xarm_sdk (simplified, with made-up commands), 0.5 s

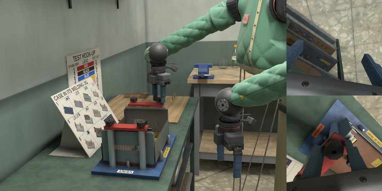R 562 -52 202, 1 0 -100, -49 87 0, 41. L 454 456 103, 0 0 -100, 0 100 0, 110. Base. Camera 871 1358 583, -16 -96 -24, -98 18 -4
right.set_servo_cartesian([561.8, -51.8, 201.9, -179.7, 0.3, -150.9])
right.set_gripper_position(314)
left.set_servo_cartesian([453.8, 455.8, 102.5, 180.0, -0.1, -180.0])
left.set_gripper_position(850)
base.move(0.0, 0.0, 0.0)

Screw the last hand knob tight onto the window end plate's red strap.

right.set_servo_cartesian([561.3, -52.0, 202.2, -180.3, 0.2, -87.8])
left.set_servo_cartesian([453.7, 456.0, 102.6, 179.9, -0.1, -180.0])
